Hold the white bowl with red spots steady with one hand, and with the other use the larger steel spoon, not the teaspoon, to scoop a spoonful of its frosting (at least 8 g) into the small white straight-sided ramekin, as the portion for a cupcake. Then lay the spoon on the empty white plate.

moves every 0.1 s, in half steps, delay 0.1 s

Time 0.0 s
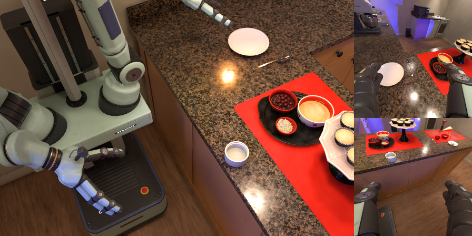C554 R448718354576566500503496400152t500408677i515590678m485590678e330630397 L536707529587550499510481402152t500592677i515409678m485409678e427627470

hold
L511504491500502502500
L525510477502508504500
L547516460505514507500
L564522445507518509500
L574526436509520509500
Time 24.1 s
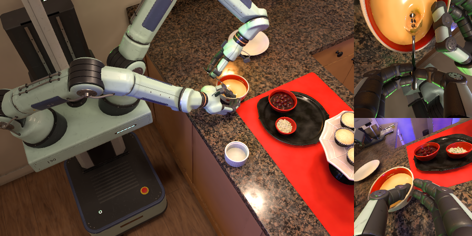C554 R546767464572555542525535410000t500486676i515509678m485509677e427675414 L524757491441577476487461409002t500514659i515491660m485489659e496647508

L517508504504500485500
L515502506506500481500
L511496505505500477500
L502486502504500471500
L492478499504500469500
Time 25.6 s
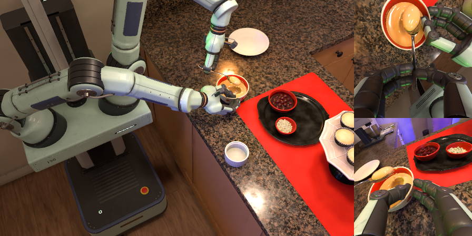C554 R546767464572555542525535410000t500486676i515509678m485509677e428675414 L521749491484597482473478406001t500514659i515491661m485489660e465628479

hold
hold
L508478503498498500500
L519456504499496504500
L527440505499496506500
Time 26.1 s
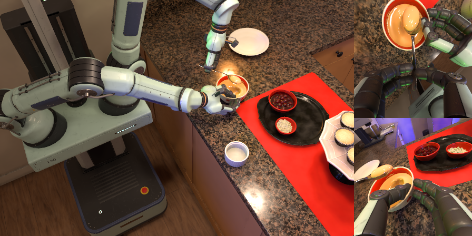C554 R546767464572555542525535410000t500486676i515509678m485509677e427675414 L523746491484597481474477406001t500514659i515491661m485489660e465628480

L533436502499494508500
L541438489498490512500
L547446474496486519500
L553456459495482523500
L558464450493480527500
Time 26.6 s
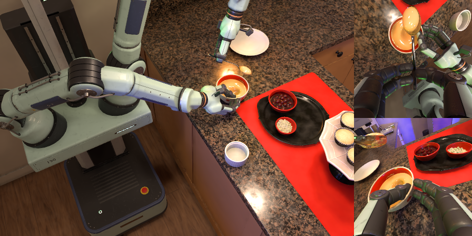C554 R546767464572555542525535410000t500486676i515509678m485509677e428675414 L531732489476595479483474405001t500514659i515491661m485489660e469630484

L559470442494480529500
L561476438494480529500
L560480432492478529500
L558482430492476529500e590568555
L553486429492476529500
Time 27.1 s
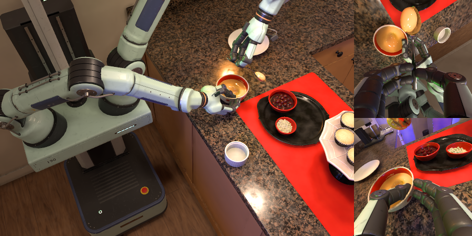C554 R546767464572555542525535410000t500486676i515509678m485509677e427675414 L546724473458585468508469405001t500514659i515491661m485489660e490641500

L545490428492476531500
L535494425492476531500
L526498424494476529500
L518502423494476529500
L510504420492476529500
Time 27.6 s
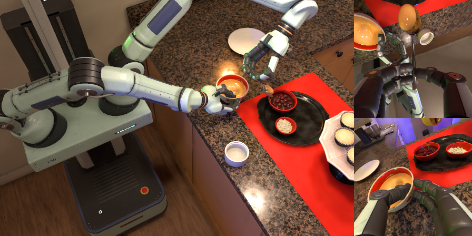C554 R546767464572555542525535410000t500486676i515509678m485509677e427675414 L557721452443567452539471413001t500514659i515491661m485489660e510658505

L498510422492476529500e528528496
L488516421492476529500
L478520420492476529500
L471524419494476529500
L463526420493476527500
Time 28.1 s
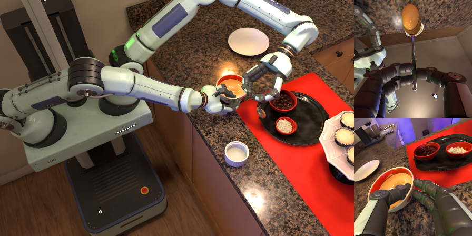C554 R546767464572555542525535410000t500486676i515509678m485509677e427675414 L554724430438547437563481425001t500514659i515491661m485489660e517665503

L459528421493476527500
L459528421493476527500
L462528424495476527500e503500496
L468522438495480523500
L474516455496484517500
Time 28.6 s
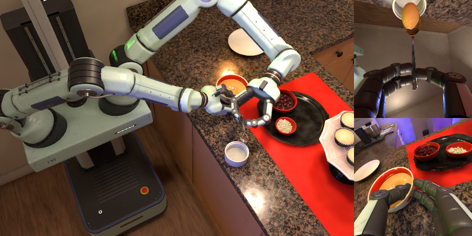C554 R546767464572555542525535410000t500486676i515509678m485509677e428675414 L545730411442530424578495438001t500514659i515491661m485489660e518665500

L485510476
hold
hold
hold
hold
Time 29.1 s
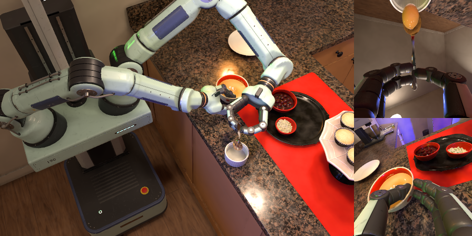C554 R546767464572555542525535410000t500486676i515509678m485509677e428675414 L542732405445524420582500443001t500514659i515491661m485489660e518665499

hold
hold
L502514502
L502530504
L505538505
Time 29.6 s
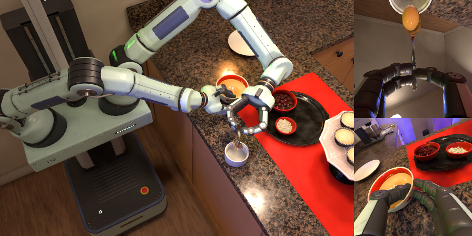C554 R546767464572555542525535410000t500486676i515509678m485509677e428675414 L542733405445524420582500443001t500514659i515491661m485489660e519665499

L503538506
L503540506
L503538508
L505530509
L507520509
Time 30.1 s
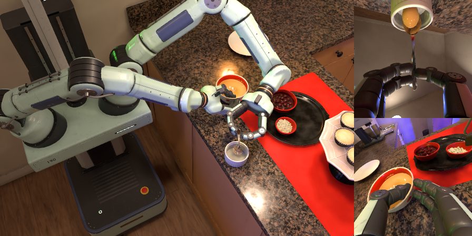C554 R546767464572555542525535410000t500486676i515509678m485509677e428675414 L543744407445524420582500443001t500514659i515491661m485489660e523672500

L507510511
L508504513
L510504515
L510504513
L503504506
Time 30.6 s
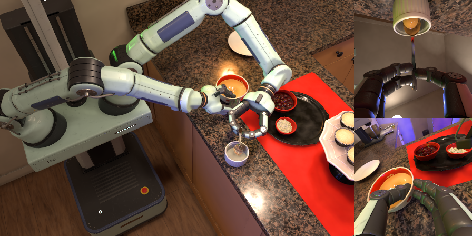C554 R546767464572555542525535410000t500486676i515509678m485509677e428675414 L545746409445524420582499443002t500515660i515491661m485489659e524674501

L496504497t500496497e499502504
L493504491
L490504487
L490502485
L490500485
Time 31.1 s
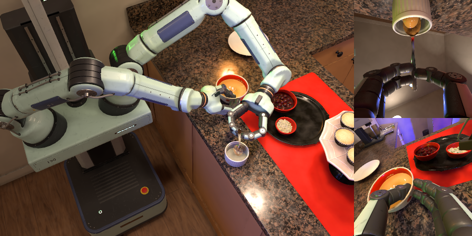C554 R546767464572555542525535410000t500486676i515509678m485509677e427675414 L544746407445524420582500443002t500514659i515491661m485489660e524674501

L490500485
L488500483
L488500483
L490498485
L490498485
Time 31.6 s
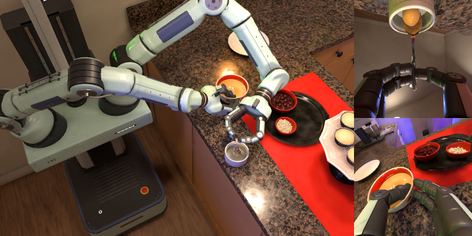C554 R546767464572555542525535410000t500486676i515509678m485509677e427675414 L541747404445525420582500443002t500514659i515491661m485489660e524673499

L490498485
L488498483
L490494485
L495484491
L498476498
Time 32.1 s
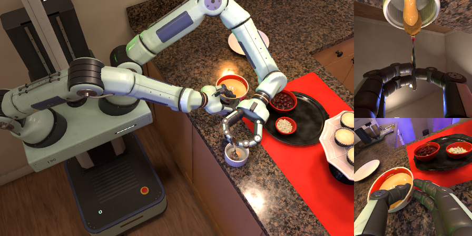C554 R546767464572555542525535410000t500486676i515509678m485509677e427675414 L539746400445524420582500443002t500514659i515491661m485489660e523672498

L500472502
L501472504
L505470505
L507466509
L508464513e489488509
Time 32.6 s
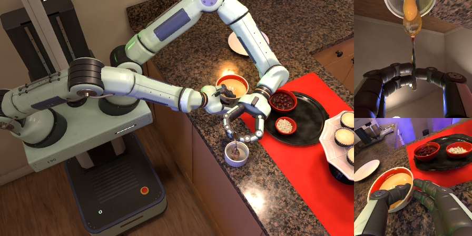C554 R546767464572555542525535410000t500486676i515509678m485509677e427675414 L539738401445525420582500443002t500514659i515491661m485489660e520667497

L508468513
L505480507
hold
hold
hold
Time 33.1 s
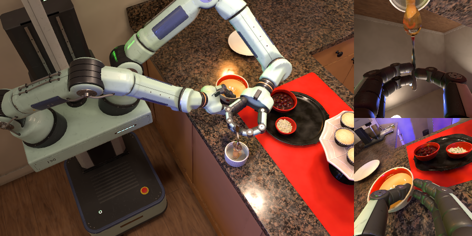C554 R546767464572555542525535410000t500486676i515509678m485509677e428675414 L541733403445525420582500443002t500514659i515491661m485489660e518665499

hold
hold
hold
hold
hold
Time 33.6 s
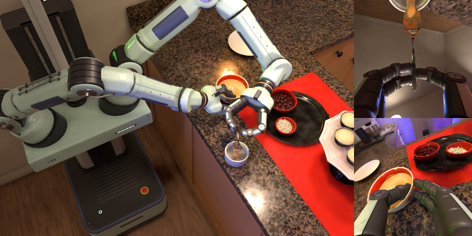C554 R546767464572555542525535410000t500486676i515509678m485509677e427675414 L541733403445524420582500443002t500514659i515491661m485489660e518665499

hold
hold
L503514506
L505528509
L507538511
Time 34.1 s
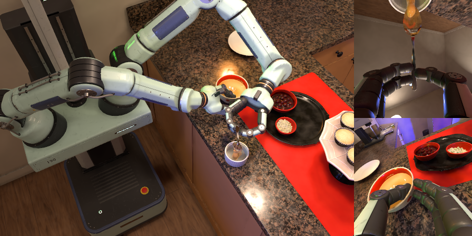C554 R546767464572555542525535410000t500486676i515509678m485509677e428675414 L541735403445524420582500443002t500514659i515491661m485489660e519665499

L507538511
L507538511
L507536511
L507530511
L507520511
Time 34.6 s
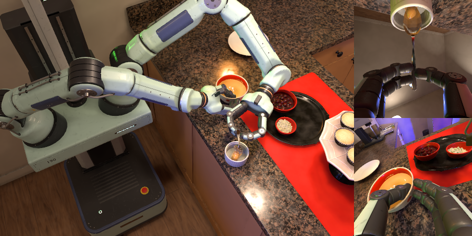C554 R546767464572555542525535410000t500486676i515509678m485509677e428675414 L543745406445524420582500443002t500514659i515491661m485489660e523672500

L508510513
L508502513
L508500515
L508500513
L502500504
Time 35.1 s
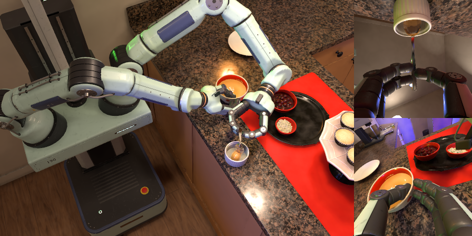C554 R546767464572555542525535410000t500486676i515509678m485509677e428675414 L545746410445524420582500443002t500514659i515491661m485489660e524674501

L497500494
L492500487
L490500485
L488500485
L490498483e500500500
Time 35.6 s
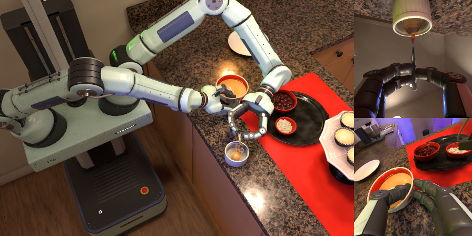C554 R546767464572555542525535410000t500486676i515509678m485509677e427675414 L544747408445524420582500443002t500514659i515491661m485489660e524674500

L490500483
L488500485
L488498485
L490498483
L490500483
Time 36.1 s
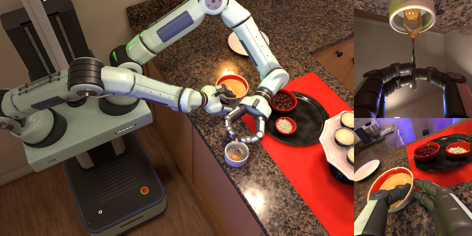C554 R546767464572555542525535410000t500486676i515509678m485509677e428675414 L541746404445525420582500443002t500514659i515491661m485489660e524673500

L490500485
L490498485
L490494485
L493484491
L498476498
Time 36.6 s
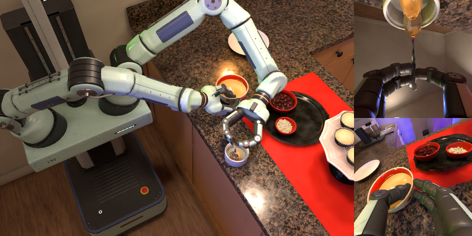C554 R546767464572555542525535410000t500486676i515509678m485509677e427675414 L539746400445524420582500443002t500514659i515491661m485489660e523672498

L500472502
L502470504
L505468505
L507466509
L508466513
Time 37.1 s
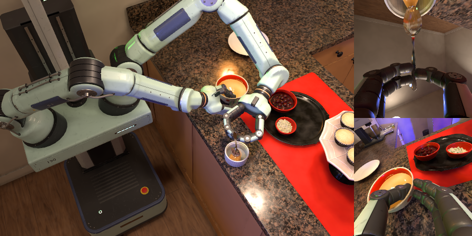C554 R546767464572555542525535410000t500486676i515509678m485509677e428675414 L539738401445525420582500443002t500514659i515491661m485489660e520667497

L508470513
L505480507
hold
hold
hold
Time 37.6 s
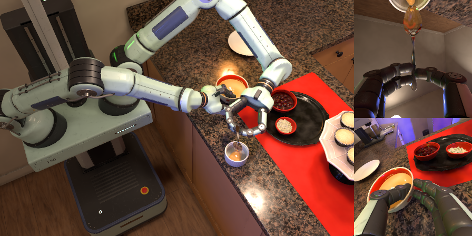C554 R546767464572555542525535410000t500486676i515509678m485509677e428675414 L541733403445525420582500443002t500514659i515491661m485489660e518664498

hold
hold
hold
hold
hold
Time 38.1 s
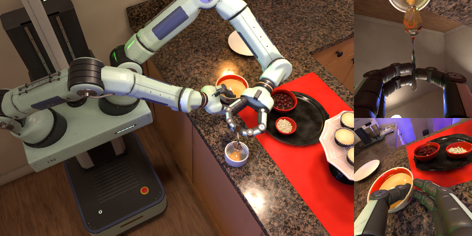C554 R546767464572555542525535410000t500486676i515509678m485509677e427675414 L541733403445524420582500443002t500514659i515491661m485489660e518665498

hold
hold
hold
hold
hold
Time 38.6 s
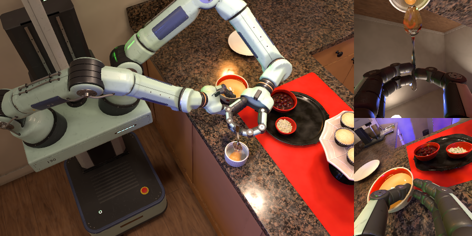C554 R546767464572555542525535410000t500486676i515509678m485509677e427675414 L541733403445524420582500443002t500514659i515491661m485489660e518665498

hold
Rt500504498i500498499m500498499 L509488509505500495500
Rt500501500i500499500m500499500 L521476520513500488500e478474501
Rt500499500i500501500m500501500 L531468540522500481500e466460500
Rt500499500i500501500 L538470560525498477500e458456499
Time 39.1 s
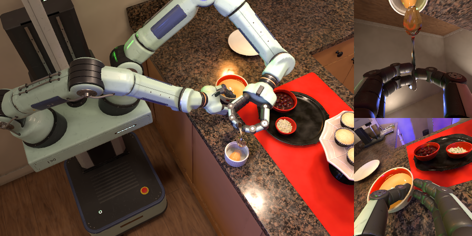C554 R546767464572555542525535410001t500486677i515509678m485509678e427675414 L544730406447532422582498443002t500514659i515491661m485489660e516662498

Ri500501500m500501500 L539476580527498474500e456456502
R498496500t500499500i500502500m500502500 L536486594527500476500
R494482497t500495500i500505500m500506500 L533494603527500476500
R489470493t500491499i500510500m500510500 L532500605525500477500
R485460490t500489499i500513500m500513500 L526504606525500477500
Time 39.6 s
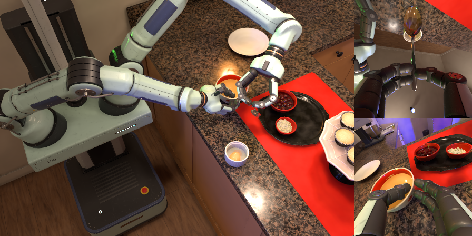C554 R545765464572555542525535410008t500482677i515513678m485513677e427674414 L554727429458560432582493444002t500514659i515491661m485489660e505651499

R475456491t500490500i500513500m500513500 L522506606523502479500
R454452490 L518510607524502481500
R430452491t500498500e446430503 L516514609522500481500t500497499m500503497
R412454489 L514514609522500481500
R403460484 L512516607522500481500
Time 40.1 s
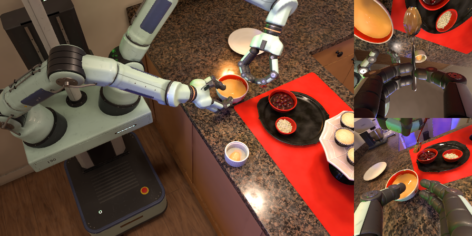C554 R535754462573555542525535410033t500471676i515527678m485527678e418662413 L560729455470578445581490442002t500514659i515491661m485489660e497645500

R399466483500498500500 L510518606520500481500
R397470481 L508522608520500481500
R399474481 L508524608520500483500
R403476482 L506524606520500483500
R419482484e438464488 L505528604518500484500
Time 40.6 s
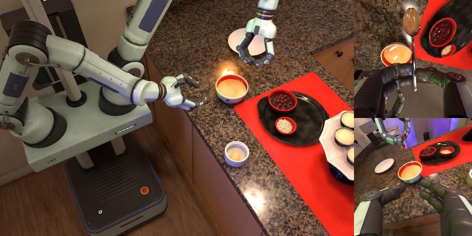C554 R507744457573554542526535410033t500471676i515527678m485528678e398644416 L564735486486591460579486440002t500514659i515491661m485489659e491642501

R440486490e454476486 L503530604518500484500
R469494496 L501536605518500484500
R490498499 L501538603518500484500
L501542601518498486500
L499546599516498486500e497506523
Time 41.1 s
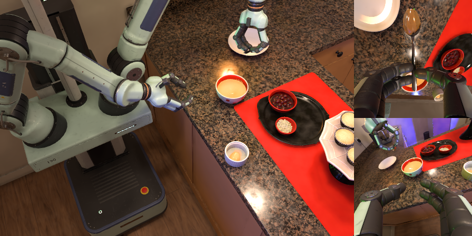C554 R496742455573554542526535410033t500471676i515527678m485528678e388638414 L565745514499597475577484438002t500514660i515491661m485489659e489642503

L494548598516500486500
L493552600514500486500
L494554596514500486500
L495552589514498486500
L494548577513498488500
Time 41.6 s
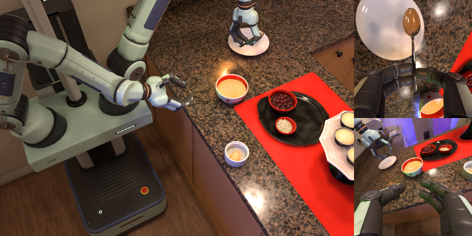C554 R496742455572554542526535410033t500471676i515527678m485528678e388638414 L565758540511599487575483436002t500514660i515491661m485489659e490645510

L494544565511500491500
R500500500 L496540547507500493500
L498536533505500495500
L498530518
L499528508
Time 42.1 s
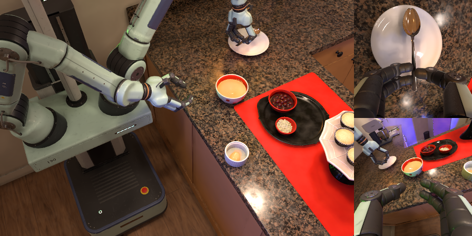C554 R496742455572554542526535410033t500471676i515527678m485528678e388638414 L564769554517598493574483435002t500514660i515491661m485489659e493649516

L500528500502498498500
L500528498
L500526498
L500522500
L500514500
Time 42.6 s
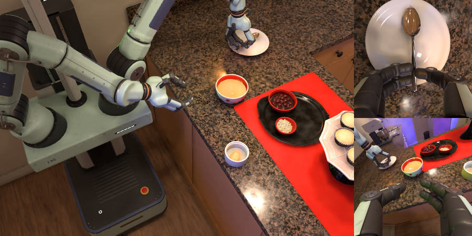C554 R496742455572554542526535410033t500471676i515527678m485528678e388638414 L564776554518598494575483436002t500514660i515491661m485489659e495652518

hold
hold
hold
Lt500498498m500501499
Lt500500499m500500501
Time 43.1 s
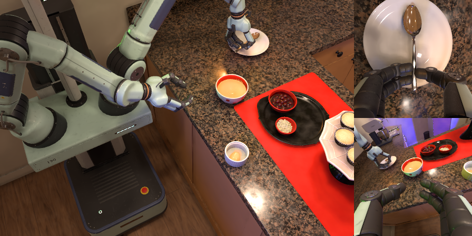C554 R496742455572554542526535410033t500471676i515527678m485528678e388638414 L564778554518598494575483436002t500514660i515492660m485489659e496652519

Lt500501500i500499500m500499500
Lt500501500
Lt500502500i500498500m500498500
Li500498500m500498500
Lt500505500i500494500m500495500
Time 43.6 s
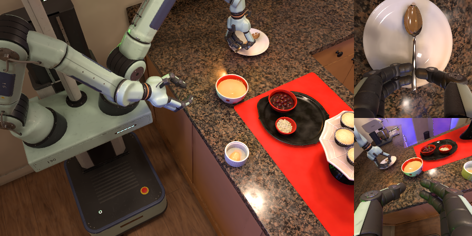C554 R496742455572554542526535410033t500471676i515527678m485528678e388638414 L564778554518598494575483436004t500516659i515491660m485488659e496652519

Lt500507499i500489499m500491500
Lt500509500i500487500m500489501
Lt500506500i500490500
hold
Lt500501499m500496500
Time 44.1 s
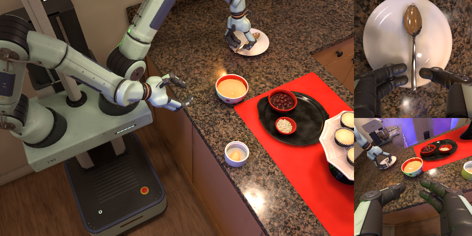C554 R496742455572554542526535410033t500471676i515527678m485528678e388638414 L564777554518598494575483436026t500526659i515477660m485478660e496652519

Lm500496500
hold
L500492500
L500474500m500497501
L498454496500504498500m500499501
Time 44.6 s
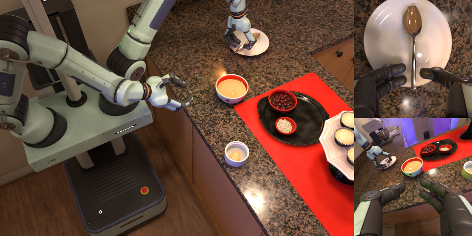C554 R496742455572555542526535410033t500471676i515527678m485528678e388638414 L564776554518598494575483436028t500526658i515476660m485474660e496652518

L494442489502510498500m500501500
L489434475501518496500m500502500
L483430464503526492500
L480426458503530490500
L478424454505534489500
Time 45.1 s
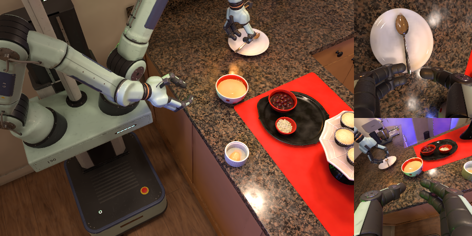C554 R496742455572555542526535410033t500471676i515527678m485528678e388638414 L561760549522597493563481425028t500526658i515476660m485475660e488644511

L478426454503534490500
L480428454503534490500
L483436460503530492500
L486450470501524494500
L491470481499516496500
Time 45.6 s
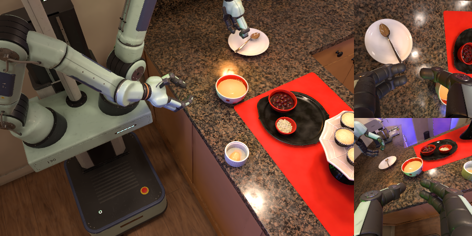C554 R496742455572554542526535410033t500471676i515527678m485528678e388638414 L556742537529595490537479409028t500526658i515476660m485475660e476634496

L497488492
hold
hold
Lt500500501
Lt500507508i500492507m500492507
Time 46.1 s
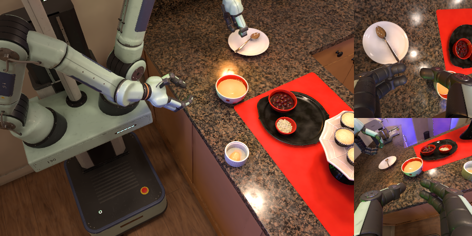C554 R496742455572554542526535410033t500471676i515527678m485528678e388638414 L555739536529595488533479408028t500526658i515476660m485475660e474633494

Lt500526518i500472517m500472517
Lt500545519i500449519m500449519
Lt500553510i500445510m500445510
Lt500540501
Lt500522497i500482497m500483497
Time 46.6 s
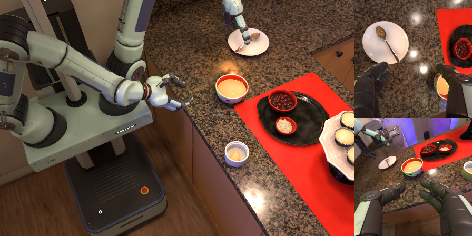C554 R496742455572554542526535410033t500471676i515527678m485528678e388638414 L556739536529595488533478408120t500570680i515427681m485427681e474633494

hold
Lm500498499
L498500498
L494498489501508496500
L489498475503516494500
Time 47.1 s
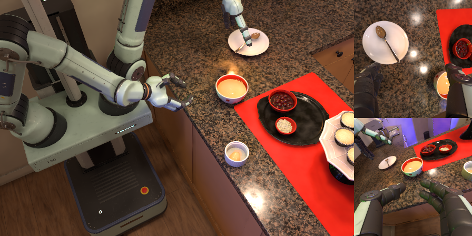C554 R496742455572554542526535410033t500471676i515527678m485528678e388638414 L555739536529595488533478408152t500592677i515410678m485410678e474633494

L481498462503526492500
L478496454505532489500
L477496450504536487500
L477496448504536487500
L475498449503536490500
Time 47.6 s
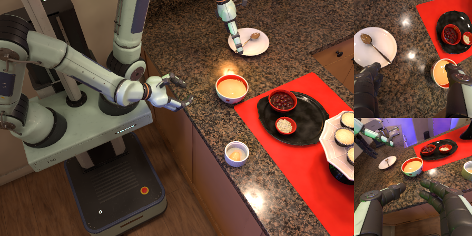C554 R496742455572555542526535410033t500471676i515527678m485528678e388638414 L550739524535592483504480402152t500592677i515410678m485410678e468630488

L477498448503536490500
L477498448503536490500
L477498448504536487500
L477500448504536487500
L477502448503536490500
